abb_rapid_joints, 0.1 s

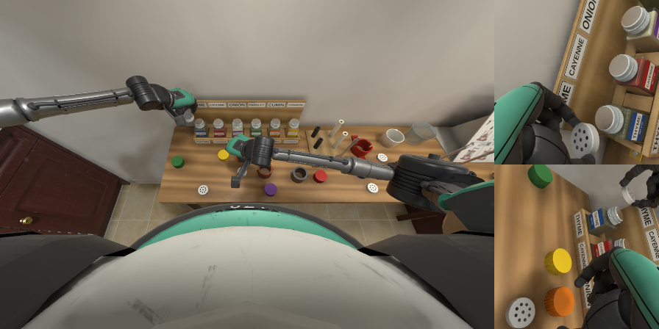R joints 41 32 -82 112 15 -60 28, 365 25 891, 20 -15 -97, 59 81 0, 33, tips 15 13 124, 15 80 125, 7 44 74, -10 40 66, -21 39 59. L joints 76 59 -102 102 46 -36 22, 516 225 951, 17 22 -96, -78 62 0, 22, tips 15 -21 124, 15 -71 125, 6 -45 63, -10 -43 56, -22 -42 51. Torso joints 396. Base. Head 0 63. Camera 68 0 1434, 44 0 -90, 0 -100 0
T_ROB_R: MoveAbsJ [40.5,32.4,-81.6,111.7,14.5,-59.5,27.6], vmax, fine, tool0;
T_ROB_R: g_MoveTo 33.4;
T_ROB_R: Set_thumb [14.8,13.4,124.2];
T_ROB_R: Set_index [14.9,79.7,125.3];
T_ROB_R: Set_middle [6.5,43.8,74.1];
T_ROB_R: Set_ring [-9.8,40.0,65.7];
T_ROB_R: Set_little [-21.4,38.6,59.4];
T_ROB_L: MoveAbsJ [75.9,59.4,-101.5,102.3,45.9,-35.8,22.4], vmax, fine, tool0;
T_ROB_L: g_MoveTo 21.9;
T_ROB_L: Set_thumb [14.9,-21.2,124.2];
T_ROB_L: Set_index [14.9,-71.1,125.3];
T_ROB_L: Set_middle [6.0,-45.2,63.1];
T_ROB_L: Set_ring [-10.2,-42.9,56.3];
T_ROB_L: Set_little [-22.0,-41.7,51.0];
Set_torso [395.6];
Set_base [0.0,0.0,0.0];
Set_head [-0.1,63.0];

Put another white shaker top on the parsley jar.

T_ROB_R: MoveAbsJ [38.4,33.8,-84.6,110.1,12.9,-52.7,24.2], vmax, fine, tool0;
T_ROB_R: g_MoveTo 32.8;
T_ROB_R: Set_thumb [15.0,13.4,124.2];
T_ROB_R: Set_index [14.7,80.0,125.3];
T_ROB_R: Set_middle [6.6,43.8,74.2];
T_ROB_R: Set_ring [-9.8,40.0,65.4];
T_ROB_R: Set_little [-21.2,38.6,59.4];
T_ROB_L: MoveAbsJ [74.2,55.8,-100.5,101.8,42.7,-37.3,25.4], vmax, fine, tool0;
T_ROB_L: g_MoveTo 7.1;
T_ROB_L: Set_thumb [14.9,-27.3,123.2];
T_ROB_L: Set_index [15.1,-64.9,124.3];
T_ROB_L: Set_middle [6.0,-44.6,64.6];
T_ROB_L: Set_ring [-10.4,-42.6,57.5];
T_ROB_L: Set_little [-21.0,-40.7,52.2];
Set_base [-0.2,0.0,0.0];
